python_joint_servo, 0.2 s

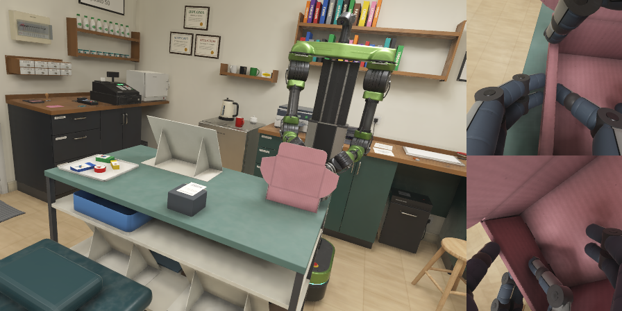R joints -19 13 84 46 -52 114, 614 52 925, 31 26 -92, -34 -87 -36, 96, tips 0 -59 145, 12 54 147, -12 54 147. L joints -11 -6 99 39 -46 74, 587 104 906, 72 8 -69, 11 -99 0, 4, tips 0 16 144, 12 -5 145, -12 -5 145. Torso joints 714. Base. Camera 1919 192 1439, -88 -37 -29, -41 90 12
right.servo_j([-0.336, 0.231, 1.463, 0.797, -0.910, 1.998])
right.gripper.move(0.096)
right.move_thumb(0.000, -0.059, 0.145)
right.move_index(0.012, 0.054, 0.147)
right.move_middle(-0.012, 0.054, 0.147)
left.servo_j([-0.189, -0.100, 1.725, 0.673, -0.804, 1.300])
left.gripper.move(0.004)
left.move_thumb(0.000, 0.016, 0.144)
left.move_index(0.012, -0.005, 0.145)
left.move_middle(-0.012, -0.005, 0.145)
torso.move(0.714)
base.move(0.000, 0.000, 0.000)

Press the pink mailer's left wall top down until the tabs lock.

right.servo_j([-0.342, 0.238, 1.437, 0.782, -0.906, 2.001])
right.gripper.move(0.081)
right.move_thumb(0.000, -0.054, 0.146)
left.servo_j([-0.190, -0.100, 1.727, 0.673, -0.807, 1.303])
left.gripper.move(0.000)
left.move_thumb(0.000, -0.004, 0.134)
left.move_index(0.012, 0.011, 0.136)
left.move_middle(-0.012, 0.011, 0.137)
